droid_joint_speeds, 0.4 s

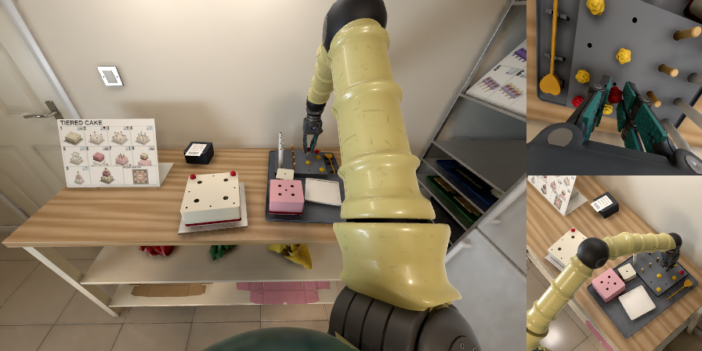R joints 135 29 -32 77 6 -51 -5, 687 -774 95, 1 0 -100, 65 76 0, 20. Torso joints 555. Base. Head -37 38. Camera 119 -53 616, 62 -48 -62, -61 -80 0

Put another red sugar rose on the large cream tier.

[0.03, -0.01, -0.01, 0.00, 0.00, -0.03, 0.00, 0.91, 0.000, 0.000, 0.000, 0.000, 0.00, 0.00]
